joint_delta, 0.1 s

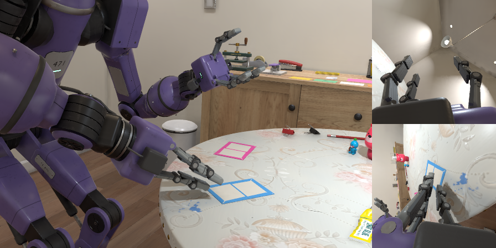R joints 99 92 -94 123 -42 -4 -149, 597 -118 786, 51 70 -50, -29 -40 -87, 13. L joints 17 31 10 138 136 -2 -23, 537 193 992, 81 -36 46, -50 0 87, 96. Torso joints 277. Camera 876 -670 1061, -48 83 -27, 86 51 3

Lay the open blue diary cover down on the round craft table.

R437541573523477526517500 L500500500501500500500499
